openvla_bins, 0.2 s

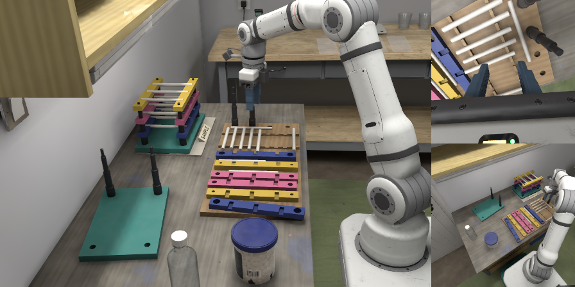R 118 -126 1388, 5 87 49, 45 -45 77, 43. Base. Camera 706, -6 -87 -49

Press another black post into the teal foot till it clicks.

145 119 149 128 128 127 100 128 128 128
